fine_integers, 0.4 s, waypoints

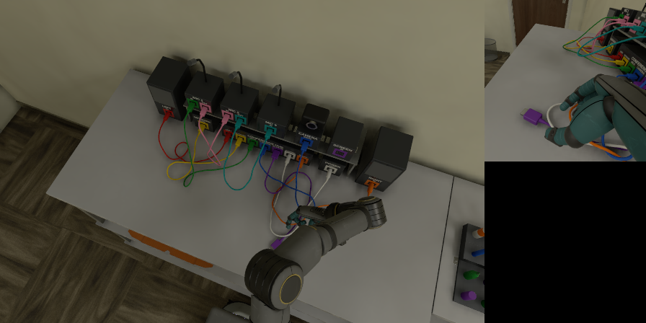R 430 48 60, -52 23 -82, 39 92 0, 19, tips 13 17 104, 13 61 106, 6 37 62. Base. Camera 168 87 1000, 39 17 -91, 37 -93 -1
42996,4759,5995,-5085,-24964,-1633,1903,1296,1714,10449,1301,6093,10571,562,3661,6182,0,0,0

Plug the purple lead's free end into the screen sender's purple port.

39750,7899,2464,-5873,-24812,-1882,1644,1295,1893,10449,1300,5917,10570,561,3656,6116,3,-1,0
